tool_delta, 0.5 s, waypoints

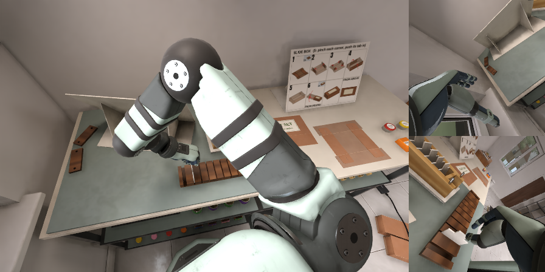R -45 538 292, 6 100 1, 100 -6 6, 5, tips 13 26 104, 13 52 105, 6 36 62, -8 34 55. L -466 323 39, 0 100 -1, 29 -1 -96, 81, tips 13 10 103, 18 -89 104, 3 -89 105, -11 -90 102. Base. Head -31 53. Camera 673, 0 80 60, 100 0 0

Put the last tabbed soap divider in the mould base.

R499498535497500501499t500500500i500500500m500500500r500500499 L500500500 B500500500 E500500
